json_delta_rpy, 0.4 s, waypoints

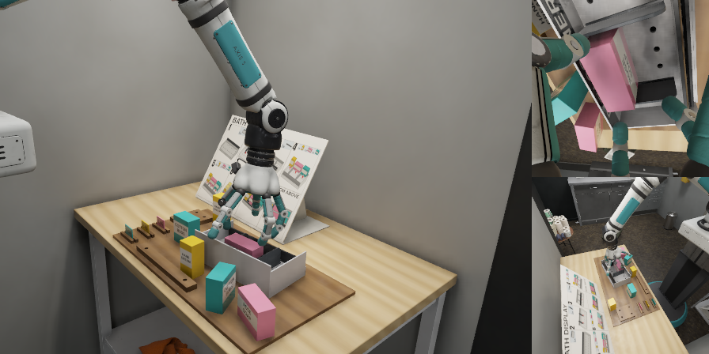R 547 -196 114, -17 0 -99, 32 -95 -5, 91, tips 0 -54 147, 108 -35 133, 31 43 147, -32 44 147, -105 -34 135. Base. Camera -63 -767 518, 72 62 -32, 67 -74 4

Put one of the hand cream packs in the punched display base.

{"arm": {"position": {"x": -16.2, "y": 12.0, "z": 7.9}, "rotation": {"roll": -1.0, "pitch": -1.3, "yaw": -5.4}, "grip": 0.51, "thumb": {"thumb_x": 0.0, "thumb_y": 7.2, "thumb_z": 0.0}, "index": {"index_x": 3.9, "index_y": -1.3, "index_z": -3.3}, "middle": {"middle_x": -3.7, "middle_y": -5.6, "middle_z": 0.1}, "ring": {"ring_x": 4.1, "ring_y": -5.6, "ring_z": 0.0}, "little": {"little_x": -7.7, "little_y": -2.3, "little_z": -6.7}}, "base": {"forward": -0.1, "left": -0.2, "turn_left": 0.0}}
